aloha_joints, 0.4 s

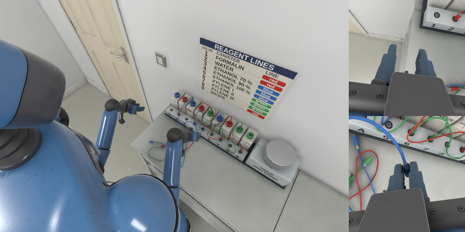R joints -32 2 110 -27 -84 1, 518 -63 179, 61 -16 -78, 31 -85 41, 12. L joints 25 -12 128 17 -77 -23, 467 328 205, 67 0 -74, 0 -100 0, 34. Torso joints 786. Base. Camera 106 -301 1065, 41 39 -82, 62 -78 -6
[0.438, -0.211, 2.228, 0.290, -1.342, -0.401, 0.36, -0.554, 0.029, 1.925, -0.472, -1.459, 0.016, 0.13, 0.786, 0.000, 0.000, 0.000]

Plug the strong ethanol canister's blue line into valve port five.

[0.437, -0.210, 2.226, 0.290, -1.342, -0.401, 0.36, -0.556, -0.021, 1.696, -0.651, -0.883, 0.662, 0.00, 0.786, 0.000, 0.000, 0.000]
